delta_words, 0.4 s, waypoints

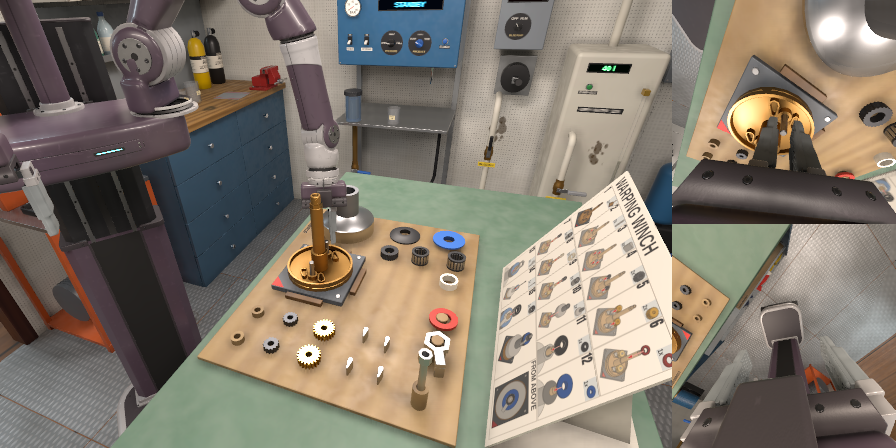R -438 256 401, 0 100 0, -87 0 -50, 94. L -37 467 688, 1 96 -27, 100 1 7, 19. Base. Camera 548, -2 53 85, 100 3 0

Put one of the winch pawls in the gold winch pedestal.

R left 1 tipaway 0 L right 35 up 59 near 3 tipaway 6 ccw 9 tipleft 2 open 16 B500500500
